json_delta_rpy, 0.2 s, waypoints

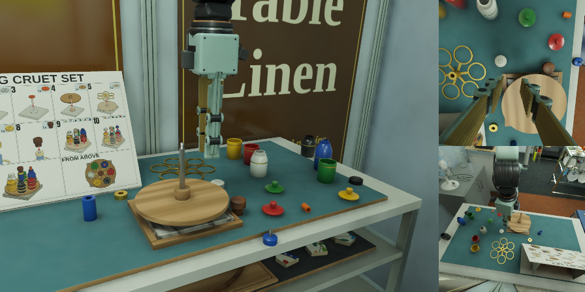R 836 120 138, -1 1 -100, -99 17 1, 39. Camera 174 451 381, 83 -45 -32, -47 -88 3

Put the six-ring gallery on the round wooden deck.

{"arm": {"position": {"x": 55.2, "y": -2.4, "z": -15.6}, "rotation": {"roll": -0.6, "pitch": -0.7, "yaw": 0.0}}}
